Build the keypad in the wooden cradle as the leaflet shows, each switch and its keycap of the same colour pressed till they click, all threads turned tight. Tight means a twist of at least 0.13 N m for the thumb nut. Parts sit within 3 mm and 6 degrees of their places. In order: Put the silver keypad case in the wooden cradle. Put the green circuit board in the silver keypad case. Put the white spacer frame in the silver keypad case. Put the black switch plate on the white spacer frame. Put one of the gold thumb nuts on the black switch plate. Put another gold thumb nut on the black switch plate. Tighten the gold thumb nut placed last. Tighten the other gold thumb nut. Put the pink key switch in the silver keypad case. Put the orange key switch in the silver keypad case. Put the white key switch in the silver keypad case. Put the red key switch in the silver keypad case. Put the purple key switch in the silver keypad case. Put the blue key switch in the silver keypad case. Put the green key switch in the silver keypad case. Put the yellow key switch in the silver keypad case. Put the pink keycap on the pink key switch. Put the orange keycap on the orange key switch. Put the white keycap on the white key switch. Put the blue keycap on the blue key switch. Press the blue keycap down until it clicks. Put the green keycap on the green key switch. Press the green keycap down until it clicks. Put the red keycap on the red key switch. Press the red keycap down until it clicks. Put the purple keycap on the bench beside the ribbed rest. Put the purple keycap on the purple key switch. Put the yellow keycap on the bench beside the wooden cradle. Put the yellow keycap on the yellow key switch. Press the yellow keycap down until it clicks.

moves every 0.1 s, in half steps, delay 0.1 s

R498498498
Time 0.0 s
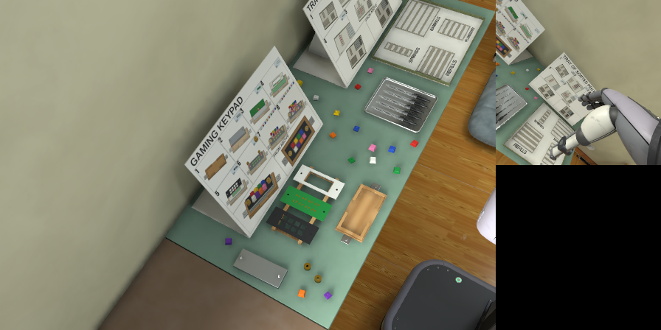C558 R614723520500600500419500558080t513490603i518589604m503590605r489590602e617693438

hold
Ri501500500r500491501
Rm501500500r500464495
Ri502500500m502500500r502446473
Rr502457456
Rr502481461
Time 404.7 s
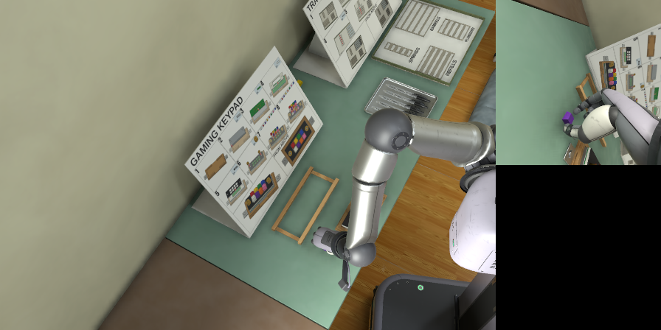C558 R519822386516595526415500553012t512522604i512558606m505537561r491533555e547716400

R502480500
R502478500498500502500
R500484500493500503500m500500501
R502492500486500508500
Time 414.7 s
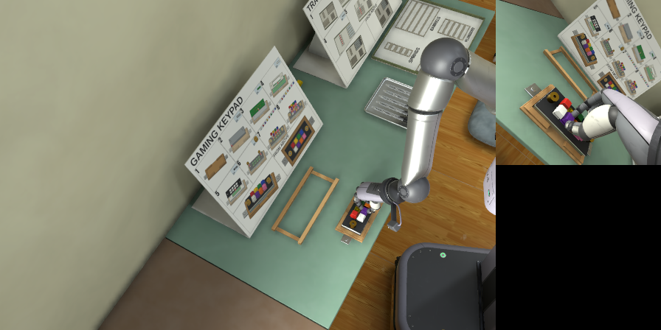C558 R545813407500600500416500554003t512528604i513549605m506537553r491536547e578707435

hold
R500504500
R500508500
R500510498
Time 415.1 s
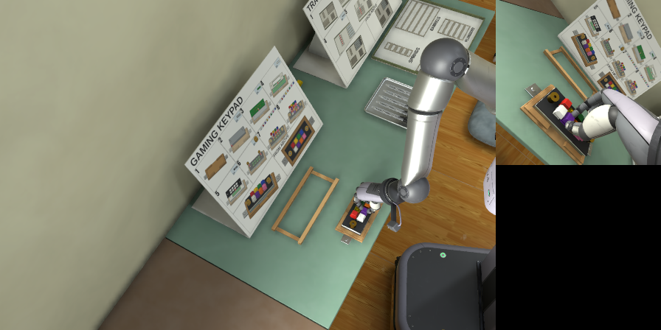C558 R545814407500600500416500554003t512527604i513549605m506537553r491536547e578708434

R500510498
R500512498
R500512498
hold
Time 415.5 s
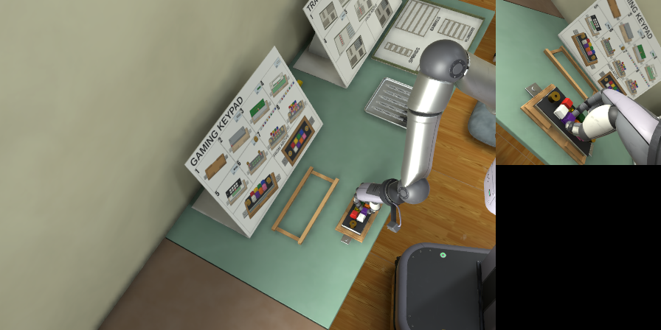C558 R545814407500600500416500554003t512527604i513550605m506537553r491536547e578708434

R502510500
hold
Rt502507499
hold
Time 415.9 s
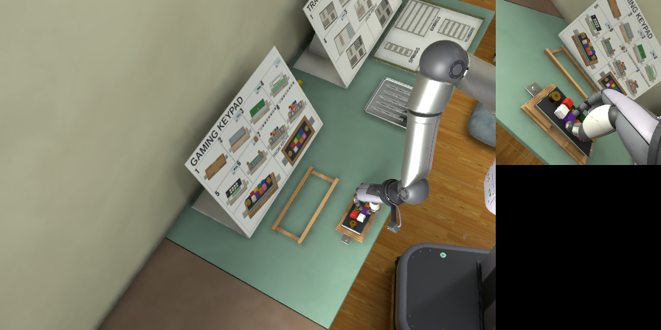C558 R545815407500600500416500554004t512527604i513550605m506537553r491536547e578708434

Rt502506499i501494499
R502504498t500502499i500498499
R500498498t500499500i500501500
R500488498t500498500i500502500
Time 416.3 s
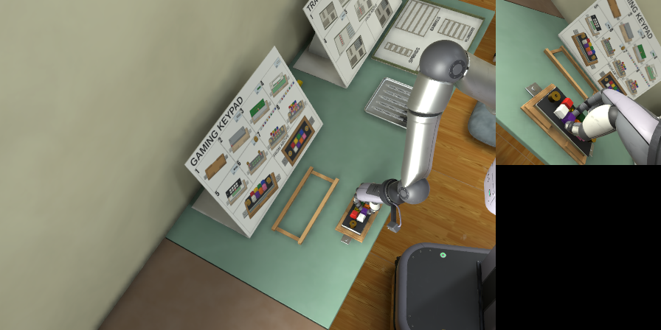C558 R545814407500600500416500554004t512527604i513550605m506537553r491536547e578708434

R500480500t500497500i500503500
R498472510
R496470526t500498500i500503500m500499502r500499503
R489474555t500498500m500500505r500499504
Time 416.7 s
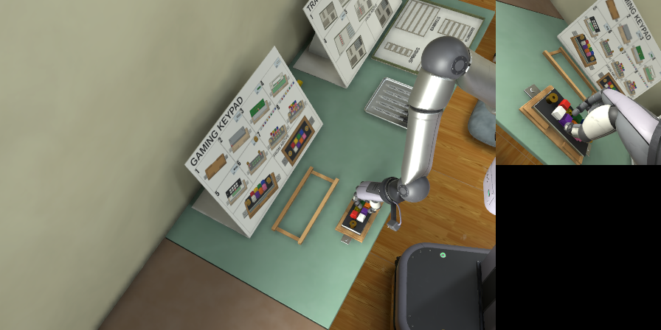C558 R545811408500600500416500554009t512524604i513553605m506537553r491536547e580705437

R480482584502500498500i500502500m500500506r500499504
R475490607504498499500t501499500m500500503r500499505
R471494619505498497500m500499504
R471498623505498497500i500501500r500499503
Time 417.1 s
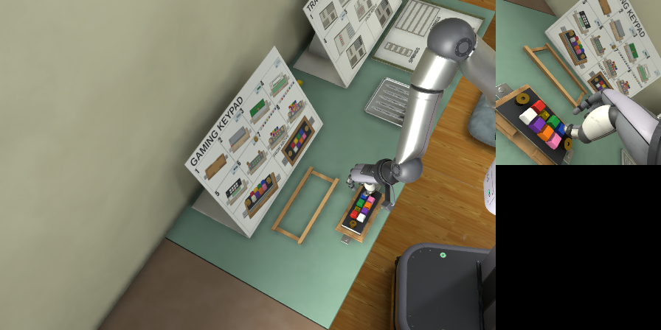C558 R541808423501600501415500553011t512523604i513556605m506537558r491534553e584703449

R471498623507498497500
R471498623507498497500m500500502r500500501
R471498623507498497500
R471500623507498497500
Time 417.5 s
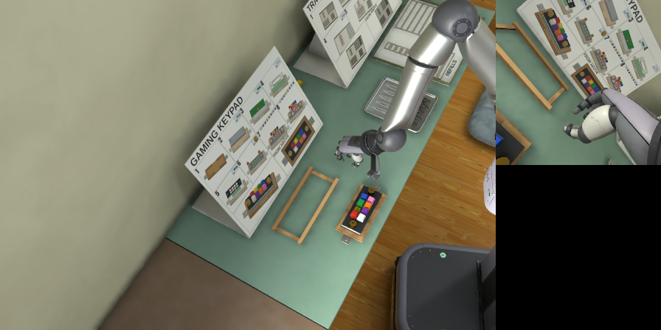C558 R536808445503600504415500552011t513523604i513557605m506536561r491534555e589703461

R471500623m500501501
R471498623506498499500
R471498623507498497500
R471498623507498497500
